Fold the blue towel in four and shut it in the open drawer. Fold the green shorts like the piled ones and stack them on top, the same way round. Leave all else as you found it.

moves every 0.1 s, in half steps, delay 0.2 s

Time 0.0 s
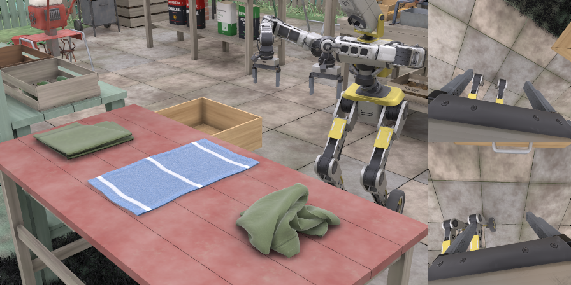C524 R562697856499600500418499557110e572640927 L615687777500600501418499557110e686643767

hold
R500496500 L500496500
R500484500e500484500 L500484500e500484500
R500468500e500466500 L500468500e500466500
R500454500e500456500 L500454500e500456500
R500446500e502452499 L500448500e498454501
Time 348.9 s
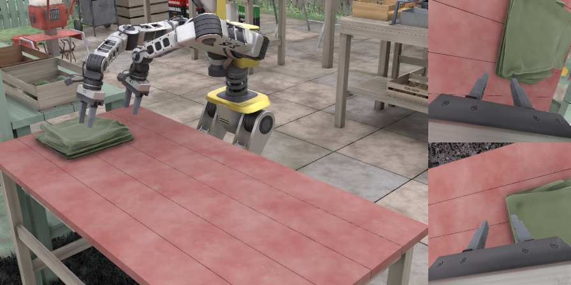C524 R385670682474595481435497576050e416612763 L420670714471596504439479577049e495589680

R504468517507500499500 L505468516
R502486506 L501486507
hold
hold
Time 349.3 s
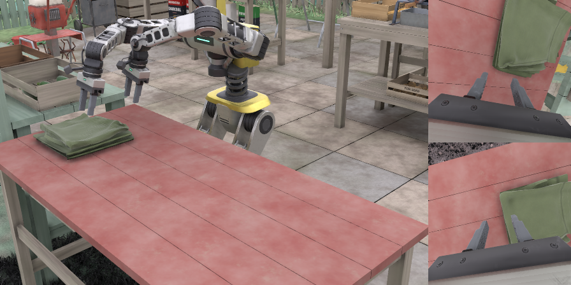C524 R386662686475596487436494576050e415608764 L422661718474597504439480577051e495586682

hold
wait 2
L499500498
hold
L499500498
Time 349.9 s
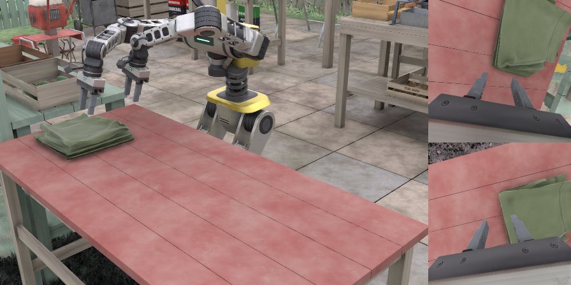C524 R386662686475596487436494576050e415608764 L421662718474597504439480576051e495586682

hold
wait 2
B495500500
B487500500
R501498502 B477500500
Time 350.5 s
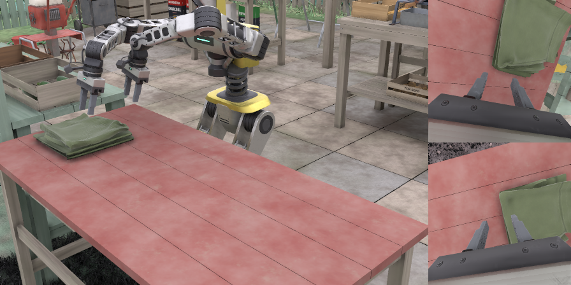C524 R386662686475596487436494576050e416608764 L421662718474597504439480576051e496586682

B469500500
B461500500
B454500499
B448500499
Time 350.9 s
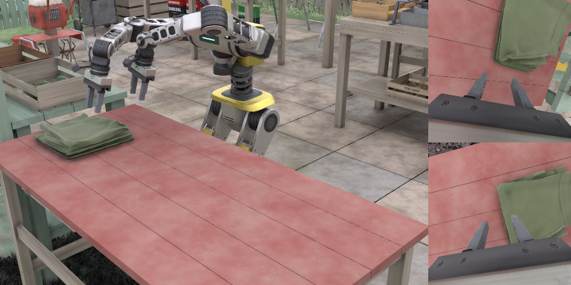C524 R394662693475596487436494576050e426608772 L430662725474597504439480576051e505586691

B442500500
B438500500
B435500499
B433500499
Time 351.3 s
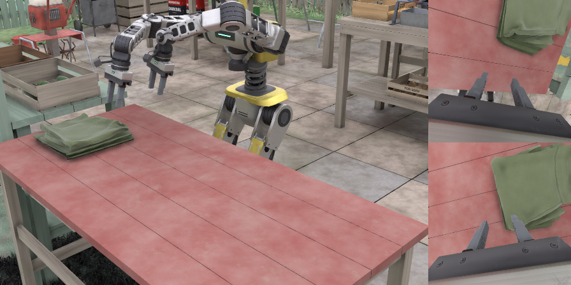C524 R412662709475596487436494577050e445608789 L448662741474597504439480577051e524586707

B431500500
B432500500
B433500499
B436500499
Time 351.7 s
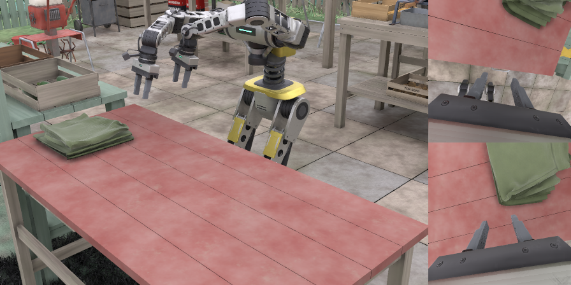C524 R435662729475596487436494577050e468608809 L471662761474597504439480577051e547586727

B439500500
B444500500
B450500500
B457500499
